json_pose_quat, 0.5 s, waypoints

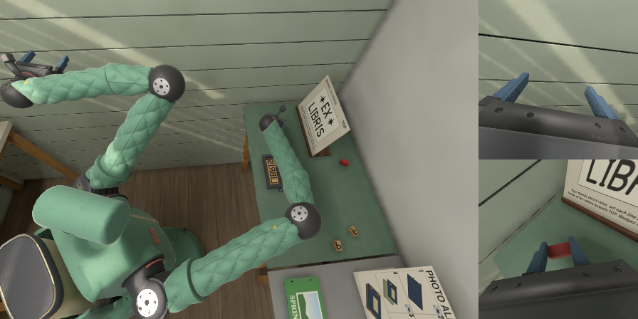R 991 73 962, 73 23 -64, 30 -95 0, 40. L 240 670 1345, 67 74 -7, 73 -67 -10, 110. Base. Camera 298 -349 1947, 32 33 -89, 76 -65 4
{"right": {"position": [0.991, 0.073, 0.962], "rotation": [0.065, -0.894, -0.139, -0.420], "gripper": 0.040}, "left": {"position": [0.240, 0.670, 1.345], "rotation": [0.308, -0.684, -0.261, -0.608], "gripper": 0.110}, "base": [0.000, 0.000, 0.000]}

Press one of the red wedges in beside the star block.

{"right": {"position": [0.886, -0.073, 0.956], "rotation": [0.186, -0.813, -0.400, -0.380], "gripper": 0.030}, "base": [0.000, 0.000, -0.001]}
